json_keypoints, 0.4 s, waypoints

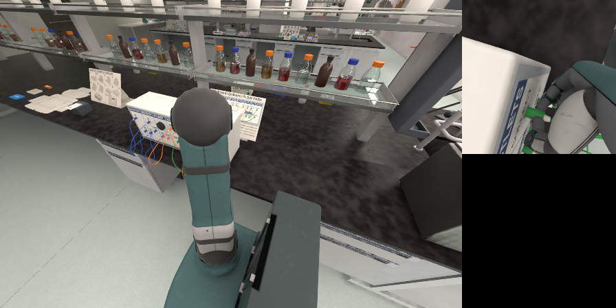R 311 -439 994, 70 -51 -50, -57 3 -82, 1, tips 16 35 106, 18 57 108, 7 44 63. Base. Head -66 46. Camera -27 100 1559, 29 -64 -72, -91 -41 0
{"arm": {"points": [227.2, -377.3, 1053.5, 317.1, -438.9, 1002.2, 305.1, -438.4, 984.8], "thumb": [16.0, 34.8, 105.6], "index": [18.4, 57.4, 108.2], "middle": [6.7, 44.4, 62.9]}, "base": [0.0, 0.0, 0.000], "head": [-1.149, 0.798]}

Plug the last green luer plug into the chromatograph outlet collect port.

{"arm": {"points": [228.8, -379.2, 1052.8, 322.4, -440.7, 1006.6, 303.4, -439.9, 979.1], "thumb": [16.8, 27.6, 106.4], "index": [17.3, 67.5, 107.2], "middle": [6.7, 43.4, 68.9]}, "head": [-1.147, 0.798]}
